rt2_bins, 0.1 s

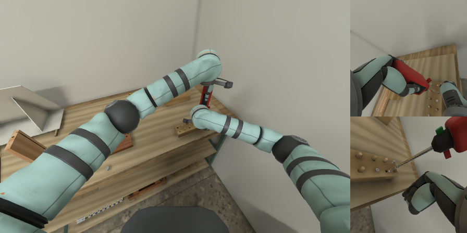R 504 -176 82, -8 -18 -98, 83 -55 3, 0, tips 18 37 67, 15 41 105, 5 37 62. L 565 -148 250, -1 -2 -100, -94 34 0, 35, tips 13 -16 104, 17 -63 105, 3 -64 105. Base. Head 0 42. Camera 117 -2 585, 69 0 -72, 0 -100 0

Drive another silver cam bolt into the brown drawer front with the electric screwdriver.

0 128 128 128 128 128 128 255 128 128 128 128 128 128 128 128 128 128 127 132 128 128 128 191 128 128 128 128 128 128 128 128 128 128 128 128 128 128
